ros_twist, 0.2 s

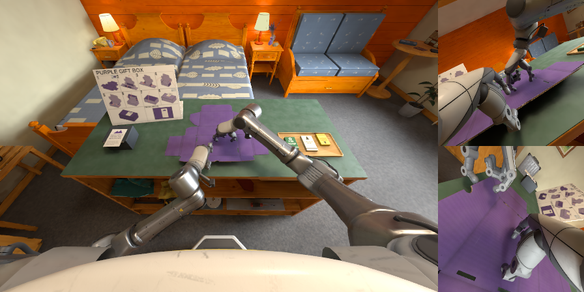R 645 -32 16, 15 -1 -99, 8 100 0, 42, tips 12 11 131, 16 91 132, 7 47 80, -10 44 71. L 513 35 53, 42 -24 -87, -88 12 -46, 22, tips 15 -24 122, 17 -79 123, 7 -47 80, -11 -43 71. Base. Head 0 52. Camera 137 -4 629, 61 0 -79, 0 -100 0

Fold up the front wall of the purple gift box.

right_twist: {linear: {x: 0.000, y: 0.000, z: 0.000}, angular: {x: 0.00, y: 0.00, z: 0.00}}
right_gripper: {position: 0.049}
right_thumb: {thumb_x: 0.000, thumb_y: 0.000, thumb_z: 0.000}
right_index: {index_x: 0.000, index_y: 0.000, index_z: 0.000}
right_middle: {middle_x: 0.000, middle_y: 0.000, middle_z: 0.000}
right_ring: {ring_x: 0.000, ring_y: 0.000, ring_z: 0.000}
left_twist: {linear: {x: 0.012, y: 0.002, z: 0.019}, angular: {x: 0.08, y: -0.12, z: 0.03}}
left_gripper: {position: 0.007}
left_thumb: {thumb_x: 0.000, thumb_y: 0.000, thumb_z: 0.000}
left_index: {index_x: 0.000, index_y: 0.000, index_z: 0.000}
left_middle: {middle_x: 0.000, middle_y: 0.000, middle_z: 0.000}
left_ring: {ring_x: 0.000, ring_y: 0.000, ring_z: 0.000}
cmd_vel: {linear: {x: 0.000, y: 0.000}, angular: {z: 0.00}}
head: {pan: 0.00, tilt: 0.00}
